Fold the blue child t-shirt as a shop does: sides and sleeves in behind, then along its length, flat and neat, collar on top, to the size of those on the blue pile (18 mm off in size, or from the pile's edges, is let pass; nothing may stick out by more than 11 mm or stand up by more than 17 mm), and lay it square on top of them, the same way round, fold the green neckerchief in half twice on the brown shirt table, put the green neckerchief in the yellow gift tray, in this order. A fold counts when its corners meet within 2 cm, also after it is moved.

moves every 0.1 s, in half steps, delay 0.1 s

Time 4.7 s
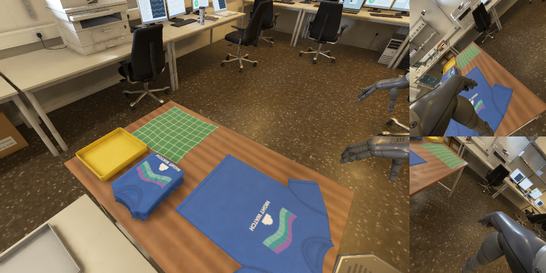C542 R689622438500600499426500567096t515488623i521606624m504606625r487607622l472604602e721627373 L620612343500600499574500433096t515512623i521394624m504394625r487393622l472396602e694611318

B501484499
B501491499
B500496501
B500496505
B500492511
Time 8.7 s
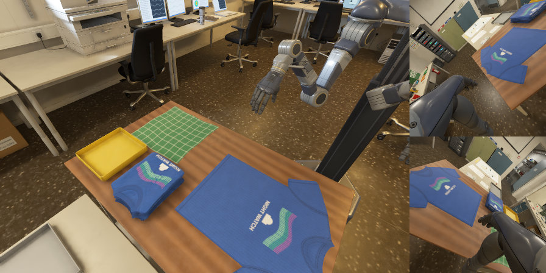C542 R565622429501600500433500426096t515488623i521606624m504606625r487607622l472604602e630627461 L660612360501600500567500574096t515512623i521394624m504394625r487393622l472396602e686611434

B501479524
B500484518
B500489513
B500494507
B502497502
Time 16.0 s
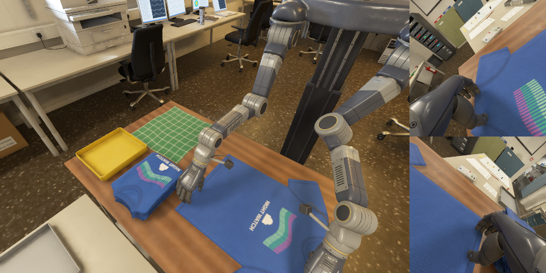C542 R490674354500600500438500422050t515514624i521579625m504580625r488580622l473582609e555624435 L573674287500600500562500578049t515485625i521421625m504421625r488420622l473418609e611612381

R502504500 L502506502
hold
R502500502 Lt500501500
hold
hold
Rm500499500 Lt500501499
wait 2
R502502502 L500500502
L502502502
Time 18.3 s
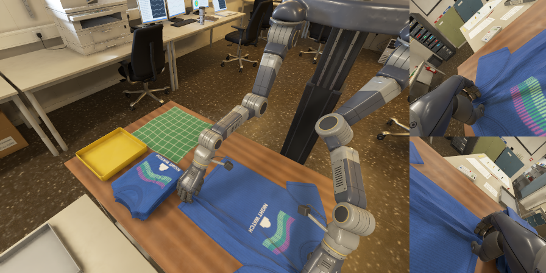C542 R490675353500600500438500422020t516534622i521568625m504571624r488569622l473571609e555624435 L573675288500600500562501578021t516466622i521432624m504429625r488431622l472429609e611612380

Rt499496501i500500501r500498500l500498500 Lt499504501r500502500l500502500
Rt499494502i500503501m500501501r500503500l500503500 Lt499506501i500498501m500499500r500497500l500497500
Rt500491502i500505501m500504501r500507500l500507500 Lt499510501i500495501m500497501r500493500l500493500
Rt500491501i500506500r500508500l500508500 Lt499510501i500495501m500496501r500493500l500493500
Rt500491501i500506500m500504501l500505500 Lt500509501i500495501
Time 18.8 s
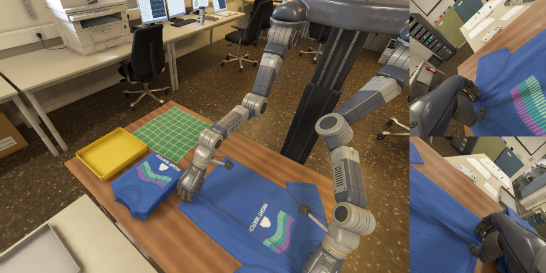C542 R490675354500600500438500422031t515525624i521571625m504572625r488572622l472574609e555624435 L573675288500600500562501578032t515476624i521429625m504428625r488428622l472426610e611612380

Rt500492500i500505500m500503500 Lt500506501i500496500
Rm500503500 Lt500505501m499498500
Rt500495500 Li500497500
Rt500504500i500499500m500499500r500494500l500495500 Lt500496500i500502500m500501500r500506500l500506500
Rt501517498i500493499m500496500 Lt501488498i500506499m500504499
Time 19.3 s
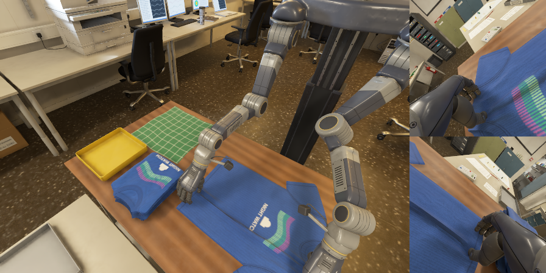C542 R490675353500600500438500422041t515519624i521574625m504574625r488573622l472575609e555624435 L573675288500600500562500578039t515480625i521426625m504426625r488428622l472426610e611612380

Rt502529492i500486497m500493498 Lt502480496i500510499m500506499
Rt503532489i500483496m500491498l500498500 Lt502480495i500510498m500506499r500502500
Rt502520492m500492498r500497500l500496500 Lt501484495i500509498m500505499r500502500l500502500
Rt500503500i500495499m500496500r500495500l500495500 Lt500495499i500505499m500504500r500504500l500504500
Rt499496503i500498500m500498501r500495500l500495500 L502500502t499501501i500502500r500504500l500505500
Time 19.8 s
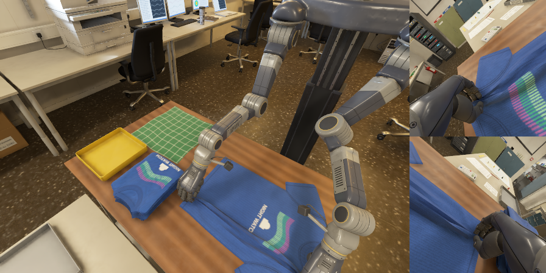C542 R490675354500600500438500422001t517546618i521561623m504563623r488566622l472568609e555624435 L573675288500600500563500578006t517457619i521438623m504434624r488434622l472432610e611612380

Rt499494504i500499501r500495500l500495500 Lt499506503i500500501r500504500
Rt499493503i500500501m500500501 Lt499503502i500501501r500503500l500503500
Rt499494503i500501501m500500501r500497500l500497500 Lt500504502i500500501m500501501r500503500
Rr500498500 Lt500497499i500503500m500503500l500502500
Rr500498500l500498500 Lr500502500l500503500
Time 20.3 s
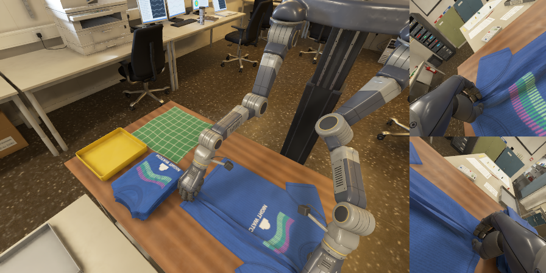C542 R490675354500600500438500422008t516539622i521561624m504562624r488560622l472562609e555624435 L573675288499600500562501578009t516462622i521439624m504436625r488439622l472437610e611612380

Rt500504499i500497500m500498500 Lt501491497i500506498m500504499r500502500
Rt501509497i500494499m500496500r500499500
Rt502517493i499490497m500494499r500499500l501499500 Lt502485494i500509497m500505498r500502500
Rt502518492i499489496m500494498r500498500l501498500 Lt502482492i499511496m500506498l501501500
Rt503522489i499486495m500493498r500498500 Lt503476488i499515495m501508498
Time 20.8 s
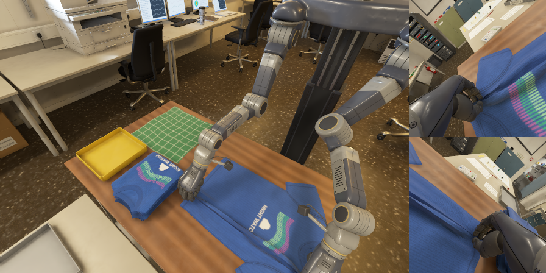C542 R490675353500600500438500422000t516544621i520558624m504558624r488558622l473560609e555624435 L573675288500600500562501578001t516457621i521441624m504440624r488442622l472440610e611612380

Rm500494498r500498500l500498500 Lt503475486i499516493m501508497r500501500l500502500
Rt504525486i500483493m500493497r500498500l500498500 Lt504474486i499518493m501509497r500502500
Rt504526486i500482493m501492497r500498500l500498500 Lm500509496r500503500l500502500
Ri499481493r500498500l500498500 Lt504474485
R502502500t504526485r500498500l500498500 Lt504473485i501520492m500510496l500502500
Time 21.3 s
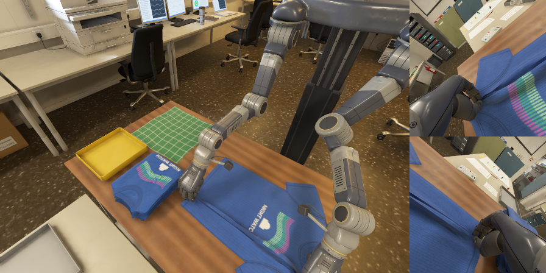C542 R490675354500600500438500422000t516546621i523558625m504557624r488555622l473557609e555624435 L573675288499600500563501578000t515456621i519441625m504441624r488445622l472442610e611612380

Rt504527485i497481492m500491496r500498500l500498500
Rm500491496 Lr500501500
Rr500499500l500499500 Lt503472485i497520492m501510496r500502500l500502500
Rt504528484i497480492m500490496r500499500l500499500 Lt503472484
Li497521492m501511496
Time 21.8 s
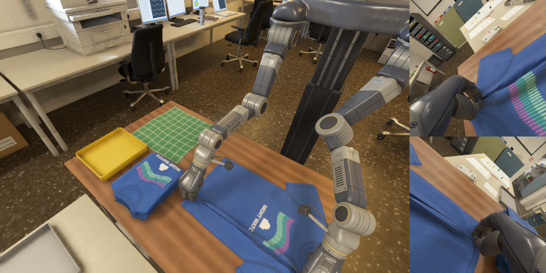C542 R490675354500600500438500422000t516546621i525557625m504556624r488553622l472555609e555624435 L573675288499600500562501578000t517456622i522441625m504442625r488447622l472445610e611612380

Rr500499500l500499500 Lt503471484i498521491
Rt504528484m501489495r500498500l500498500 Li496521491m500511495r500501500
Lt502470483l500501500
Li497522490m500512494r500501500
hold
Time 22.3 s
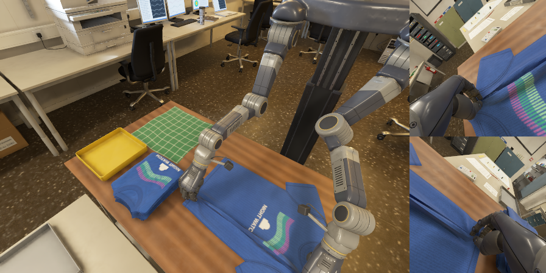C542 R490675353500600500438500422000t516547621i528554624m503556625r488551622l472553609e555624435 L573675288499600500563501578000t514455621i519441625m503443625r488448622l472446610e611612380

hold
Lm502511495
hold
R500498502 L504498499
R500492502 L504492499
R500482500r500499500 L502482498
R500470500 L502470500
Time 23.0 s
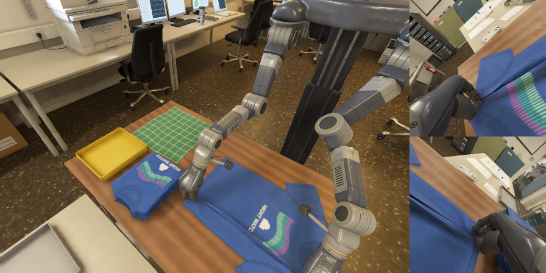C542 R490673353500600500438500422000t516548621i529554624m502556625r488551622l472552609e555624435 L573673287500600500563500578000t513455621i517441625m503443625r488448622l472446610e611612381

R500460502 L502462500
R500456502 L502458500
R500456500 L500456498
R500456500 L500456498
R498456500 L502456500
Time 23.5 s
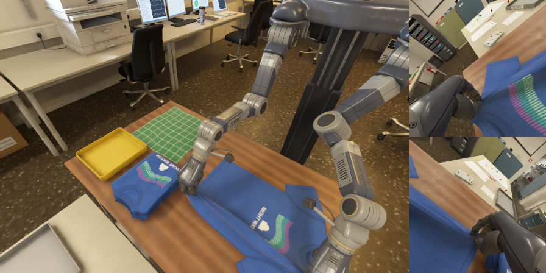C542 R490662353500600500438500422000t516548621i529554624m502556625r488550622l472552609e554623434 L573662287500600500562500578000t513455621i517441625m504443625r488448622l472446610e609610381

R498458502 L502458500
R500462502 L500462500e487480494
R500466502 L502468500
R500476500 L502476500
R500486500 L502486500
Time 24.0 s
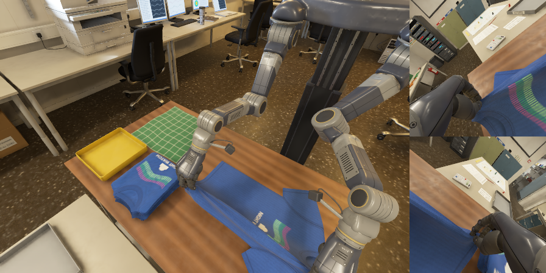C542 R489653353500600500438500422000t516548621i529554624m502556625r488550622l472552609e553621432 L573653287500600500562500578000t513455621i517441625m504443625r488448622l472446610e606606381

R502492502 L502492500
hold
hold
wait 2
R502496500 L502496500
R500492500 L500492500
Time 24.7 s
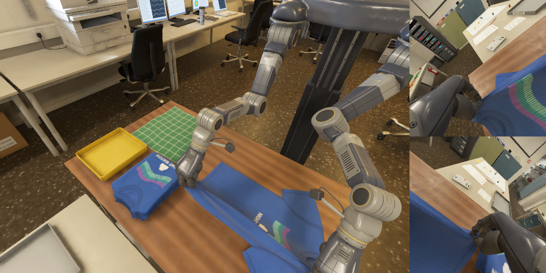C542 R489652353500600500438500422000t516548621i529554624m502556625r488550622l472552609e553620432 L573652286500600500562500578000t513455621i517441625m504443625r488448622l472446610e606606381

R500484500 L500484500
R498478500 L500478498
R498470498 L498470498
R498464498 L499466496
R497460495 L499460496
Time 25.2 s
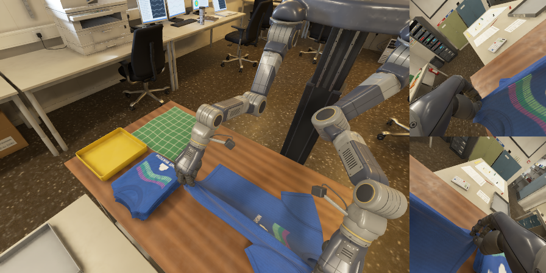C542 R489646352500600500438500422000t516548621i529554624m502556625r488550622l472552609e552618430 L572646286500600500562500578000t513455621i517441625m504443625r488448622l472446610e605604380

R495454495 L497454495
R495450495 L497450493
R495446495 L497448493
R495444493 L495444493
R495440493 L495440493e487462482
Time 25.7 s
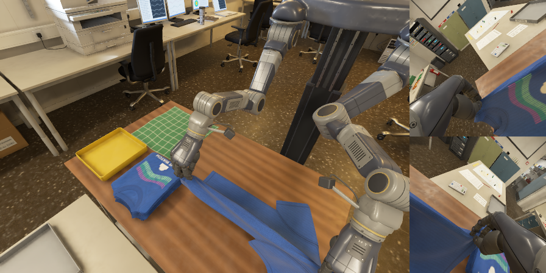C542 R487633350500600500438500422000t516548621i529554624m502556625r488550622l472552609e548613426 L571633283500600500562500578000t513455621i517441625m504443625r488448622l472446610e603598377

R495438493 L495438493
R495436493 L495436493
R493434493 L495434491
R493434493 L495434491
R493434493 L495434493
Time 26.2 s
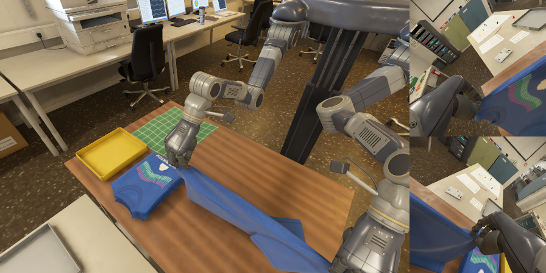C542 R485616347500600500438500422000t516548621i529554624m502556625r488550622l472552609e543603420 L569616281500600500562500578000t513455621i517441625m504443625r488448622l472446610e600588372

R493434493 L495434493
R493434493 L495434491
R495436493 L493436491e499452478
R495436493 L495438493
R495438495 L497440493
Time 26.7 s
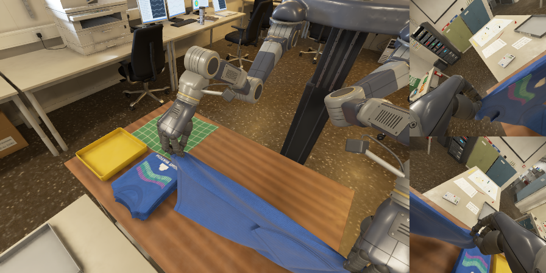C542 R483598345500600500438500422000t516548621i529554624m502556625r488550622l472552609e539590415 L566598278500600500562500578000t513455621i517441625m504443625r488448622l472446610e600576367

R495442495 L497442493
R495446495 L497446495
R497450495 L497450495
R497452495 L497452495
R496458497 L499458496
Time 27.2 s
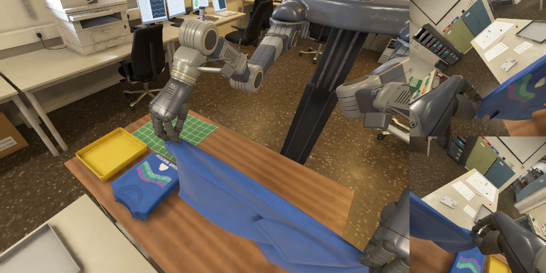C542 R481584343500600501438500422000t516548621i529554624m502556625r488550622l472552609e536578413 L565584276500600500562500578000t513455621i517441625m504443625r488448622l472446610e602566362

R498462498 L499464496500500500500
R498470498 L498470498
R498476500 L500474500
R500482500 L500482500
R502488502 L502490500
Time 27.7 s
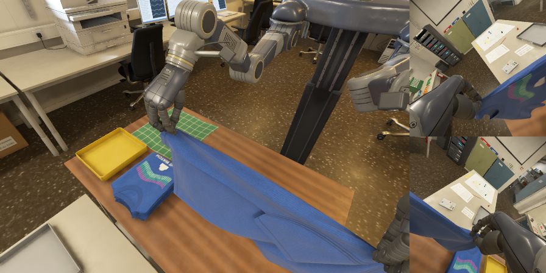C542 R480577342500600500438500422000t516548621i529554624m502556625r488550622l472552609e535570412 L564577275500600500562500578000t513455621i517441625m504443625r488448622l472446610e604560359

L502494500
R502496502
hold
L503498505
hold
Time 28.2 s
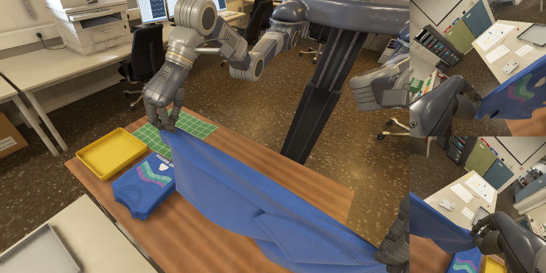C542 R480576341500600500438500422000t516548621i529554624m502556625r488550622l472552609e535569412 L564576274500600500562500578000t513455621i517441625m504443625r488448622l472446610e604560359

hold
hold
hold
R503500505 L504500503
hold
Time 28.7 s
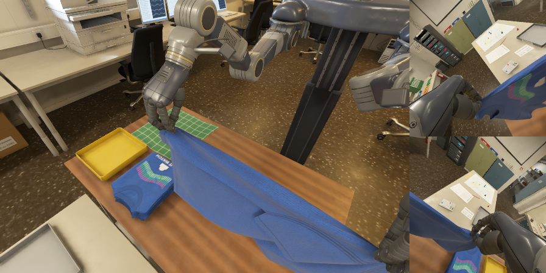C542 R480576342500600500438500422000t516548621i529554624m502556625r488550622l472552609e535569412 L564576275500600500562500578000t513455621i517441625m504443625r488448622l472446610e604560359

hold
hold
hold
hold
hold
hold
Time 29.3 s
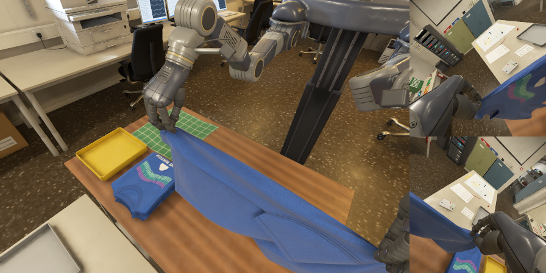C542 R480576342500600500438500422000t516548621i529554624m502556625r488550622l472552609e535570412 L564576275500600500562500578000t513455621i517441625m504443625r488448622l472446610e604560359

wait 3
L504498503e510508485
Le518520477
Le522518475
Le522514477
Le524514475
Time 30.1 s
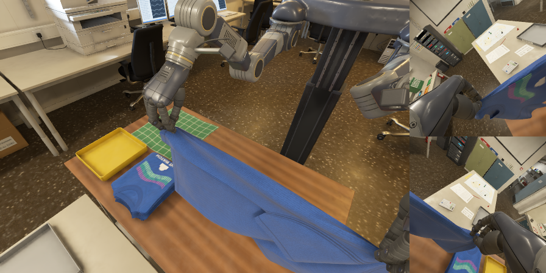C542 R480576342500600500438500422000t516548621i529554624m502556625r488550622l472552609e535570412 L564576275500600500562500578000t513455621i517441625m504443625r488448622l472446610e606563356

R503502505 L503502505
R505510505 L505512505
R505520507 L505520507
R505528509 L507530509
R508534511 L508534511
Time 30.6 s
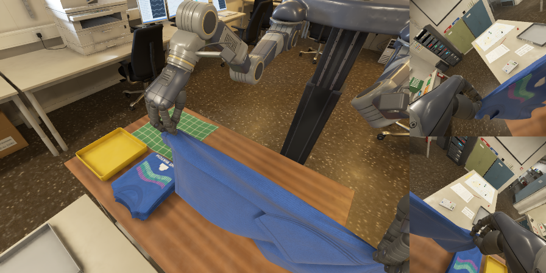C542 R481580342500600500438500422000t516548621i529554624m502556625r488550622l472552609e536574412 L565580275500600500562500578000t513455621i517441625m504443625r488448622l472446610e608570355

R510536512 L510534512
R512534516 L512534514
R515530521 L515530519
R520528525 L520528525
R526528530 L526528530
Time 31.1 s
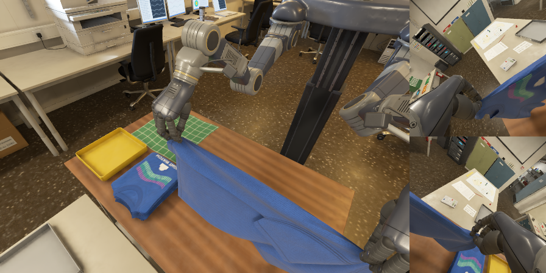C542 R483589346500600500438500422000t516548621i529554624m502556625r488550622l472552609e538587414 L567589279500600500562500578000t513455621i517441625m504443625r488448622l472446610e606581359

R529530537 L529530535
R532530540 L534530540
R534530542 L534532542
R534532542 L534532540
R532536541 L534534540
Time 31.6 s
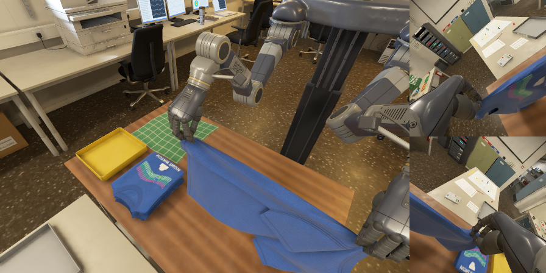C542 R491598356499600500438500422000t516548621i529554624m502556625r488550622l472552609e543602419 L575598289500600500562501578000t513455621i517441625m504443625r488448622l472446610e607596367

R532538540500500500500 L534538540
R534540542498500502500e532552525 L534542542498500500500
R536542544 L536542544498500502500
R537544546498500502500 L537544546497500504500
R537546546495500503500 L538546544497500504500
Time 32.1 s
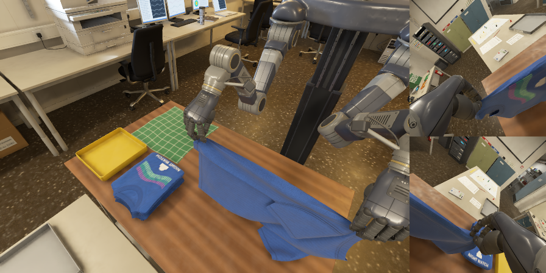C542 R500609367498600498438498422000t516548621i529554624m502556625r488550622l472552609e552617428 L584609300498600498562503578000t513455621i517441625m504443625r488448622l472446610e612611378

R538546544495500503500 L538546544495500503500
R536546544495500503500 L538546544495500503500
R536548544495500503500 L536548542495500503500
R536548542495500503500 L536548542495500503500
R536546542495500505500 L536548544495500505500
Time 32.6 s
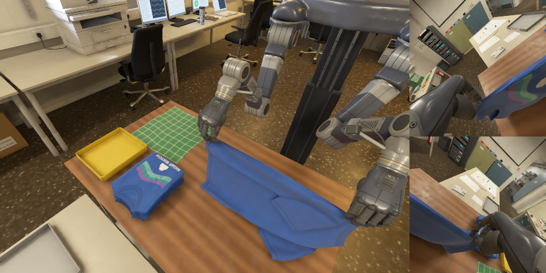C542 R510622379495600493438492422000t516548621i529554624m502556625r488550622l472552609e563631444 L594622312495600493562508578000t513455621i517441625m504443625r488448622l472446610e624626391

R536548544495500505500 L536548544495500505500
R536550544493500505500 L536550542493500505500
R534548542491500507500 L536550542493500507500
R534548542493500507500 L536548542493500507500
R534548542493500505500 L534548540493500507500
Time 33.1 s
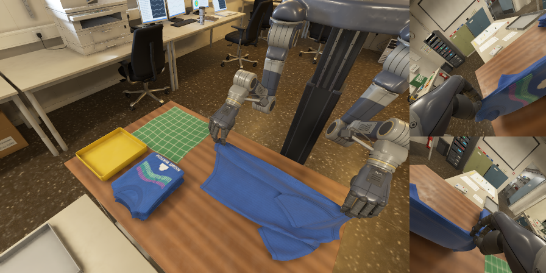C542 R519635390489598487438483423000t516548621i529554624m502556625r488550622l472552609e578638468 L603636323489599487561517577000t513455621i517441625m504443625r488448622l472446610e650637407

R532546540493498505500 L532546540493500507500
R531544537493500507500 L533544538493500505500
R529544535493500507500 L531544535493500505500
R529542535493500505500 L529544533493500505500l501501500
R527542535493500505500 L529544533493500505500
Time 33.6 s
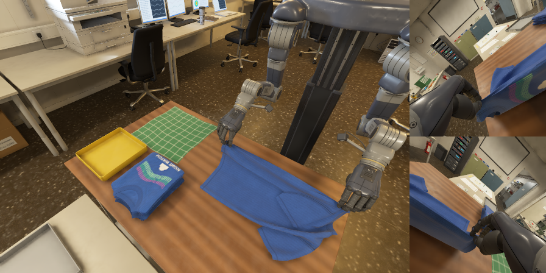C542 R527648400484597480440474424000t516548621i529554624m502556625r488550622l472552609e592634492 L611648333484597480560525575000t513455621i517441625m504443626r488448622l472446610e687633416

R525542534493500505500 L527542533493500505500
R525542532493500505500 L527542533495498505500
R525540532493500505500 L525540532495498505500
R524538530495500505500 L524538530493500505500
R522536528495500505500 L522536528493500505500
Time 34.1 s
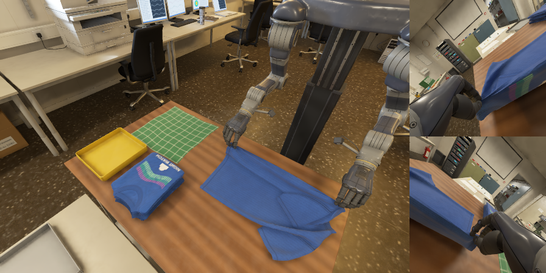C542 R533659409479594474441467426000t516548621i529554624m502556625r488550622l472552609e602625508 L617659341480594474559533574000t513455621i517441626m504443626r488448622l473447610e703623426

R520532525495500503500 L521532524495500503500
R517528523495500503500 L519528521495500503500
R515524521495500503500 L517524521495500503500
R515522519495500503500 L515522521497500504500
R513520518 L516518517497500504500
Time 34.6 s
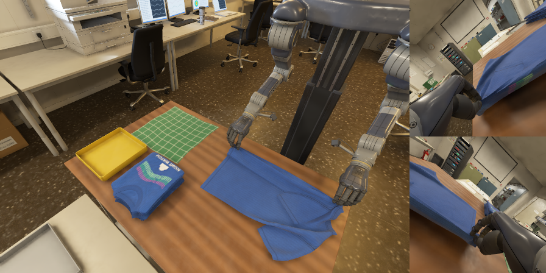C542 R538667415476592470443462428000t516548621i529554624m502556625r488550622l472552609e608619513 L622667348476592470557538572000t513455621i517441626m504443626r488448622l473447610e706617435

R513518518498500502500 L516518517498500502500
R512518516495500503500 L514518514496500501500r500501500
R512516514 L512516512
R508512511498500502500 L509510509498500502500
R505506507 L505508507
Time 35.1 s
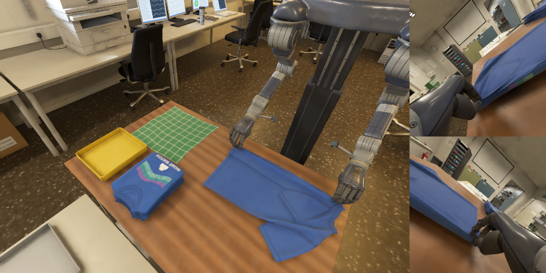C542 R542672419474591467443458429000t516548621i529554624m502556625r488550622l472552609e612615515 L626672352474591467557542571000t513455621i517441626m504443626r488449622l473447610e705614440

R501504504 L503504505
Lm501512494
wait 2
L500500500
hold
R498500498 L498500498
